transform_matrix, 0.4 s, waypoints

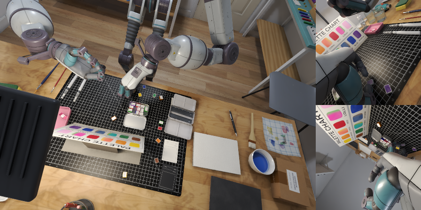R 623 -27 248, 7 77 64, 8 63 -77, 9, tips 24 37 133, 26 79 135, 9 54 92. L 564 69 17, 4 -2 -100, -90 43 -4, 12, tips 24 -34 133, 26 -80 135, 9 -54 90. Base. Camera 948 177 654, -49 5 -87, -21 96 17
right matrix: 0.995 0.076 0.069 0.623 -0.101 0.633 0.768 -0.027 0.015 -0.771 0.637 0.248; gripper: 0.009; thumb: 0.024 0.037 0.133; index: 0.026 0.079 0.135; middle: 0.009 0.054 0.092
left matrix: -0.433 -0.901 0.036 0.564 -0.901 0.433 -0.022 0.069 0.004 -0.043 -0.999 0.017; gripper: 0.012; thumb: 0.024 -0.034 0.133; index: 0.026 -0.080 0.135; middle: 0.009 -0.054 0.090
base: 0.000 0.000 0.000

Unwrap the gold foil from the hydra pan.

right gripper: 0.008; thumb: 0.024 0.038 0.133; middle: 0.009 0.054 0.093
left matrix: -0.537 -0.843 0.029 0.614 -0.844 0.536 -0.021 0.114 0.003 -0.036 -0.999 0.067; gripper: 0.008; thumb: 0.024 -0.039 0.132; index: 0.026 -0.076 0.135
